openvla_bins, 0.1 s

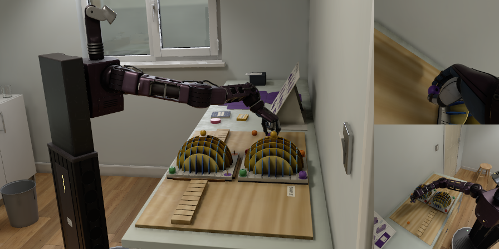R 347 38 1806, 6 95 30, 90 8 -43, 18, tips 13 24 104, 18 55 105, 4 55 105, -8 32 49, -18 32 46. Base. Camera 683, -6 -95 -30

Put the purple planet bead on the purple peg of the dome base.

116 121 112 127 112 123 11 128 128 128 128 128 128 128 128 128 128 128 128 128 128 128 128 128 128
